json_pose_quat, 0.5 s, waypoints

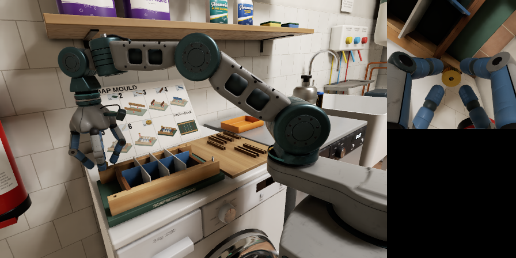R 582 366 88, 0 1 -100, 23 97 1, 38, tips 0 -28 157, 29 0 158, 0 29 158, -29 0 158. Base. Camera 7 466 327, 76 -57 -30, -61 -79 -7
{"arm": {"position": [0.582, 0.366, 0.088], "rotation": [0.002, -0.118, -0.993, -0.004], "gripper": 0.038, "thumb": [0.000, -0.028, 0.157], "index": [0.029, 0.000, 0.158], "middle": [0.000, 0.029, 0.158], "ring": [-0.029, 0.000, 0.158]}, "base": [0.000, 0.000, 0.000]}

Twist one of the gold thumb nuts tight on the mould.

{"arm": {"rotation": [0.001, 0.445, -0.895, -0.001], "index": [0.029, 0.000, 0.157], "middle": [0.000, 0.028, 0.157], "ring": [-0.028, 0.000, 0.157]}}
